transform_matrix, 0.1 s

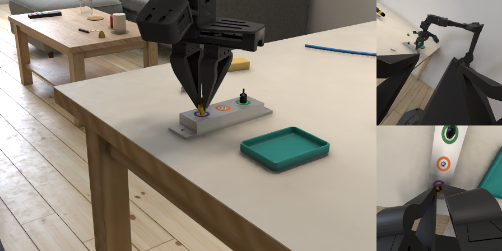R 460 -155 40, 0 0 -100, 52 -85 0, 8. L 241 154 225, 33 -94 -12, -89 -35 29, 66. Camera 132 -674 275, 47 79 -40, 86 -51 0
right matrix: 0.853 0.521 0.004 0.460 0.522 -0.853 -0.002 -0.155 0.002 0.004 -1.000 0.040; gripper: 0.008
left matrix: 0.311 -0.890 0.332 0.241 -0.014 -0.354 -0.935 0.154 0.950 0.286 -0.123 0.225; gripper: 0.066

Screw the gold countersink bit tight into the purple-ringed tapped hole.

right matrix: 0.857 0.515 0.004 0.459 0.515 -0.857 -0.002 -0.155 0.002 0.004 -1.000 0.040; gripper: 0.000
left matrix: 0.311 -0.890 0.333 0.241 -0.013 -0.355 -0.935 0.154 0.950 0.287 -0.122 0.226
